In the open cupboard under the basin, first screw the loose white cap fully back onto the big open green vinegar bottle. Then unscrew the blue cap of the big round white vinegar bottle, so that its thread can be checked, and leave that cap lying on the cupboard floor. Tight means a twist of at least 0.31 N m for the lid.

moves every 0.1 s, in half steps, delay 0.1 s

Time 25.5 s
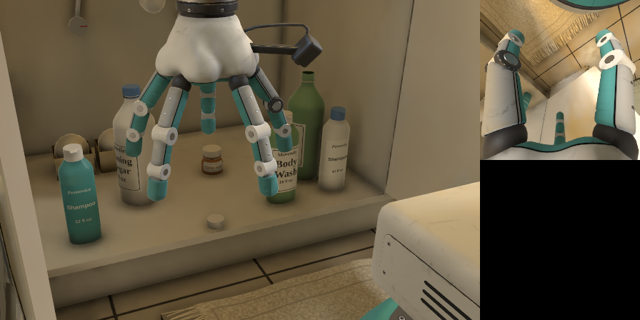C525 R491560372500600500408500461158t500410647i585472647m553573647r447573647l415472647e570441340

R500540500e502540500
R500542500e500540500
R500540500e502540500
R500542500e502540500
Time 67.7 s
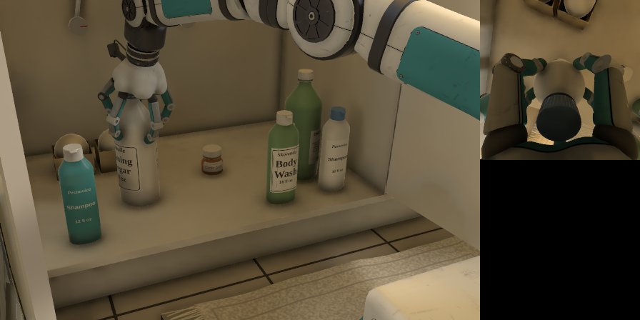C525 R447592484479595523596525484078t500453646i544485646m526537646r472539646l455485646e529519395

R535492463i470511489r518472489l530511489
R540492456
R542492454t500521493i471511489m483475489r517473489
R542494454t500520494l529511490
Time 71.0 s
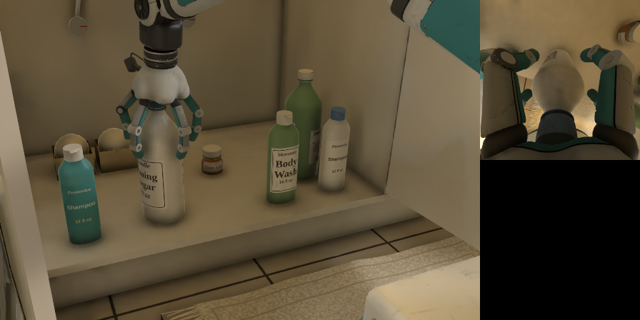C525 R461593468497600504598504481110t500437646i560481647m537551647r463551647l440481647e531510392

R502510498
R502518498498500498500
R504524499
R504532497
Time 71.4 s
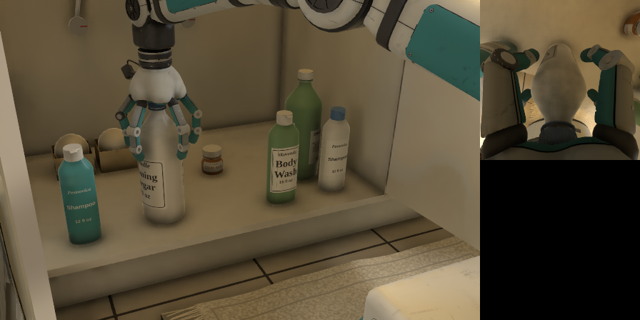C525 R462595467500600500598500481110t500437646i560481647m537551647r463551647l440481647e530515394

R506542497
R505550495
R507552495
hold
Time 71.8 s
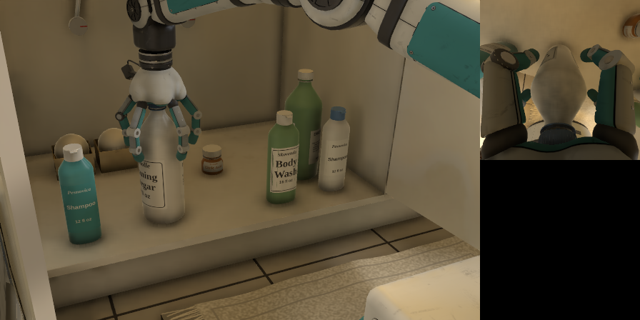C525 R461595468499600501598501481110t500437646i560481647m537551647r463551647l440481647e530514394

hold
R507554493
R507558493
R507560493
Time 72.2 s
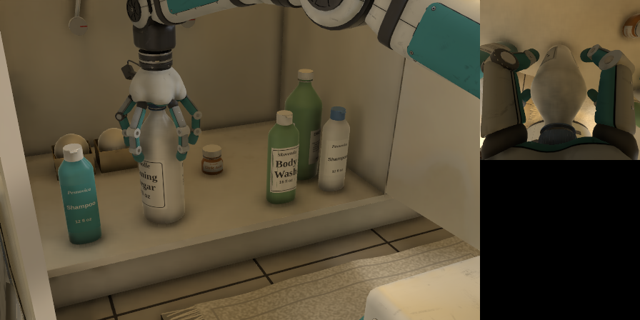C525 R461595467499600501598501481110t500437646i560481647m537551647r463551647l440481647e530515394

R507562495
R509564493
R509564493497492496500
R509564493497456496500
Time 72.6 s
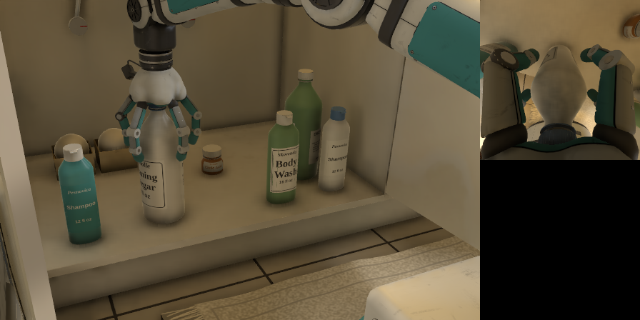C525 R461595468499600501599501483110t500437646i560481647m537551647r463551647l440481647e530515394

R507564493497416496500
R507564493497396496500
R507564493497398496500
R509564495497436496500
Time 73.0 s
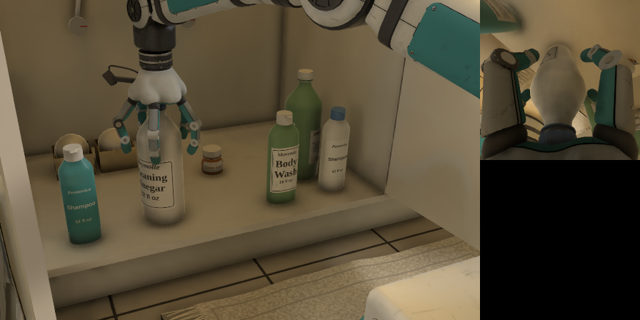C525 R461595467499600501588500548110t500437646i560481647m537551647r464551647l440481647e530514394

R509564495497476496500
hold
hold
R507564493497454496500
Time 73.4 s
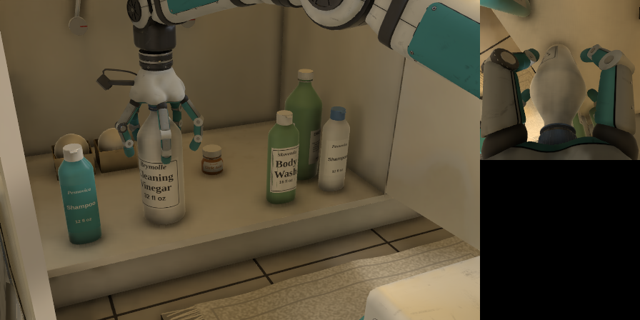C525 R461595467499600501583500557110t500437646i560481647m537551647r464551647l440481647e530514394

R507564493497408496500
R507564493497392496500
R507564495497398496500
R507564495497436496500
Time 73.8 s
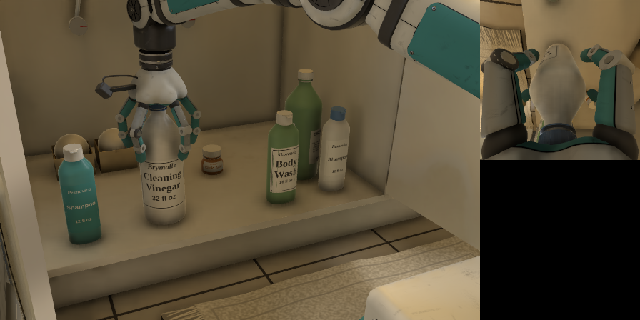C525 R461595467499600501526499596110t500437646i560481647m537551647r464551647l440481647e530515394

R509564493497476496500
hold
hold
R507564495
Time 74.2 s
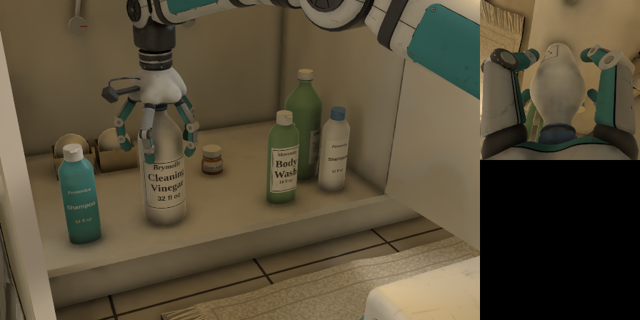C525 R461595467499600501517499599110t500437646i560481647m537551647r464551647l440481647e530515394

R507564495498490498500
R507564493498452498500
R507564493497414496500
R509566495499394496500
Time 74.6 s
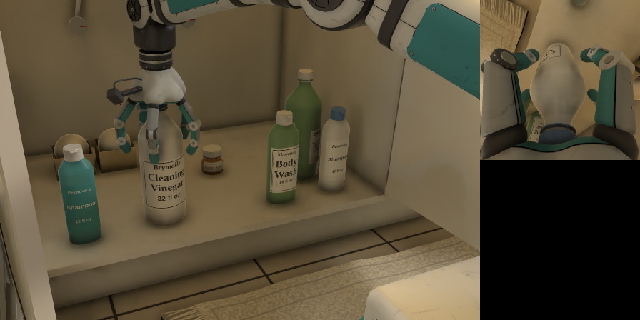C525 R461595467499600501475499597110t500437646i560481647m537551647r464551647l440481647e530515394

R509566495500398498500
R509566495498436498500
hold
R509566495498494498500
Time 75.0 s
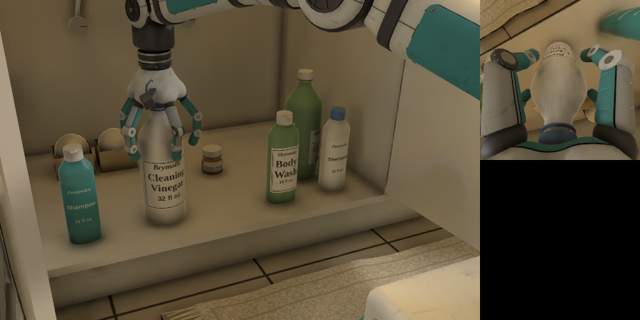C525 R461595467500600501441499580110t500437646i560481647m537551647r464551647l440481647e530515394

hold
hold
R508552497
R508538497
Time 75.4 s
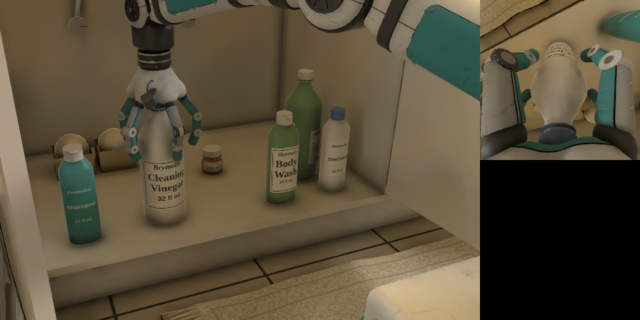C525 R461595467500600501440500580110t500437646i560481647m537551647r464551647l440481647e530515394

R506522499498500500500
R504506501
R502498502
R500494502500506502500
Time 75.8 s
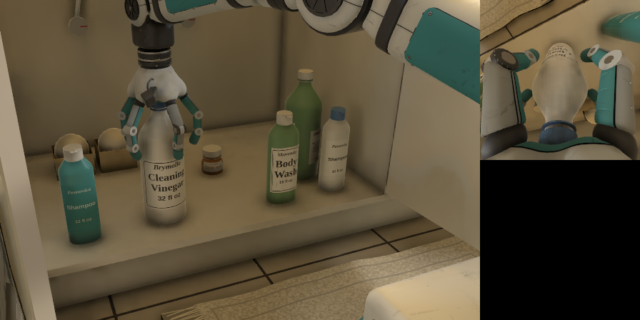C525 R462594467501600500440501580110t500437646i560481647m537551647r464551647l440481647e530516394

R500494502500540502500
R500498500500578502500
R500502500502594502500
R500502500502596500500
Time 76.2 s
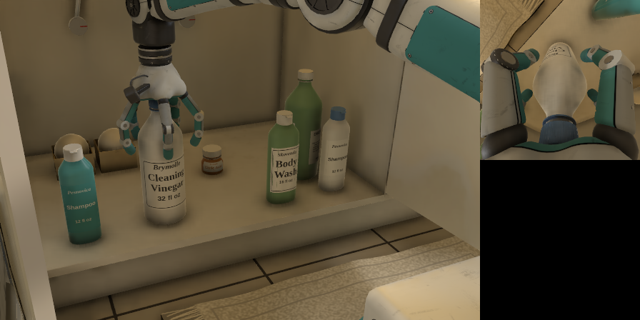C525 R462593468500600500484500599110t500437646i560481647m537551647r464551647l440481647e530515394

R500502500500596500500
R502504500500590500500
R502512498500556502500
R502520498
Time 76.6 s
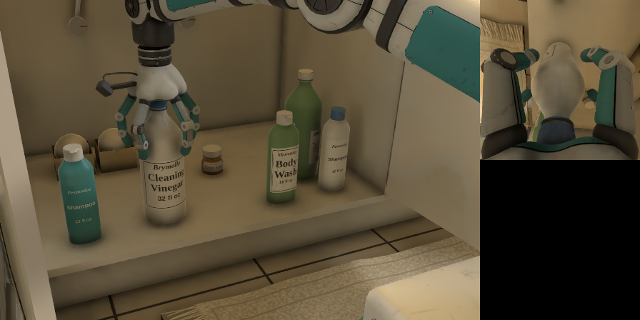C525 R462594467500600500544500590110t500437646i560481647m537551647r464551647l440481647e530515394

R504528497500502500500
R504538497500492500500
R503540495500460498500
R505538495498432498500
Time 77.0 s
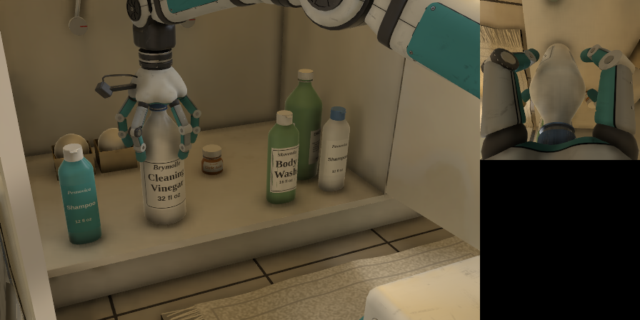C525 R461595468499600501533499594110t500437646i560481647m537551647r464551647l440481647e530514394

R506528497498448498500
R504518497500472498500
R504518497500452498500
R504518499498416500500
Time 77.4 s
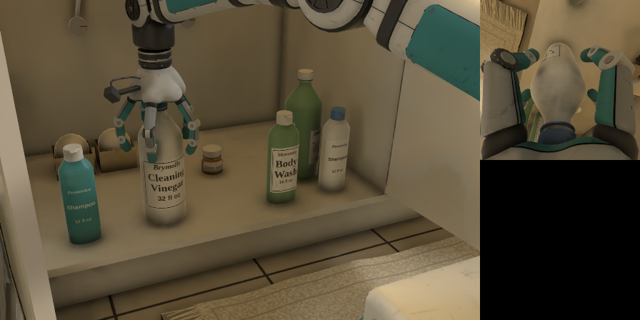C525 R462594467500600500489500599110t500437646i560481647m537551647r464551647l440481647e530515394

R502518500498400500500
R502518500500396500500
R504518497500396500500
R506518499498396500500
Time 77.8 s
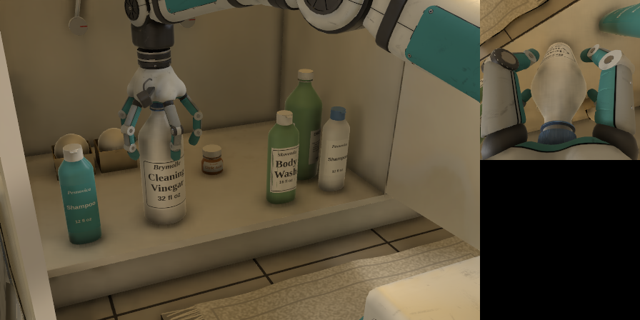C525 R461594467500600501430500571110t500437646i560481647m537551647r464551647l440481647e530515394

R504520499498396500500
R504520499498396500500
R504520499498396500500
R504520499498396500500
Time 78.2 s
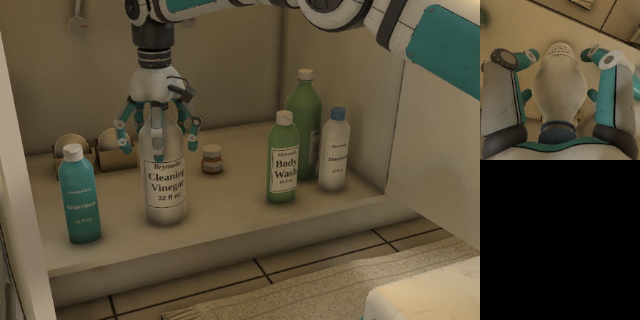C525 R461594467500600500400500493110t500437646i560481647m537551647r464551647l440481647e530515394

R504520499498396500500
R504520499498396500500
R504520499498396500500
R504522499498396500500
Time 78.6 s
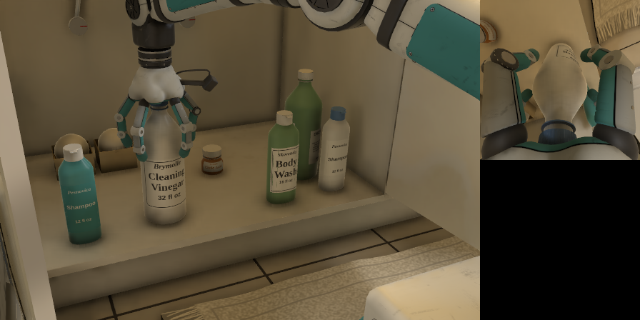C525 R461594467500600500434500425110t500437646i560481647m537551647r464551647l440481647e530515394

R504522499498396498500
R504522499500396498500
R504522499498396500500
R504522499498396498500
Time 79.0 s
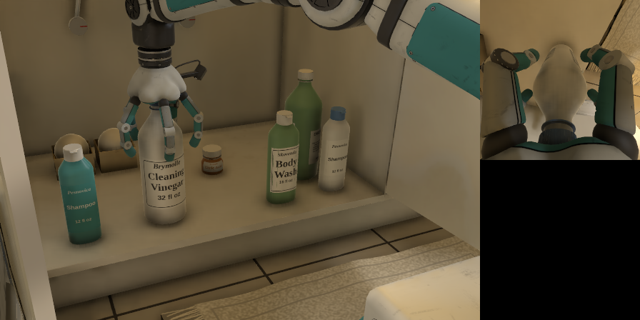C525 R461594467499600501495501400110t500437646i560481647m537551647r464551647l440481647e530514394

R504522499498406498500
R502522498498442498500
R504522499
hold
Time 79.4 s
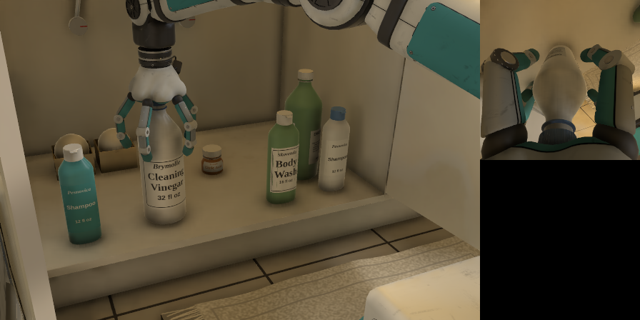C525 R462594467500600501538501408110t500437646i560481647m537551647r464551647l440481647e530514394

hold
hold
R502508500
R502494500498504498500
R502492500498540500500
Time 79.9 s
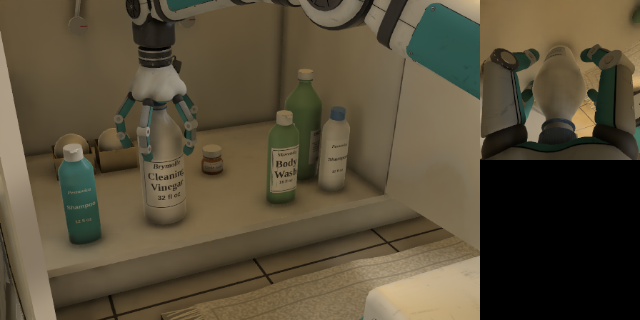C525 R462593467500600500537500407110t500437646i560481647m537551647r464551647l440481647e530514394

R500494500498580500500
R500500500498598500500
R500502500500600500500
R502500500500600500500
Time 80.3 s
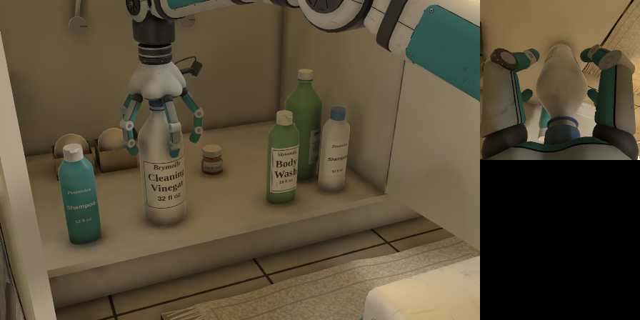C525 R462593468500600500462500408110t500437646i560481647m537551647r464551647l440481647e530515394

R502500498500600500500
R500500500500600500500
R500500500500594502500
R500500500505558507500
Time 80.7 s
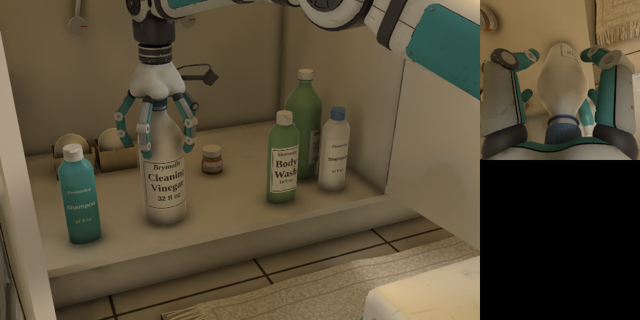C525 R462593467499600500414499450110t500437646i560481647m537551647r464551647l440481647e530514394

R500500500512520510500
R500496500516504514500
R502496500517500518500
R504494497519498518500
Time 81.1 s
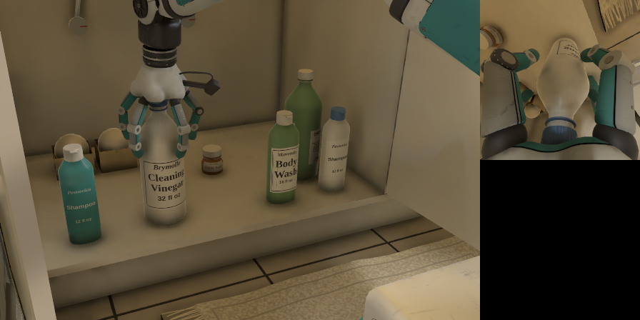C525 R461592468490599511409495458110t500437646i560481647m537551647r464551647l440481647e534502389

R503496495519498518500
R503496495514500514500
R504498497510500511500
hold
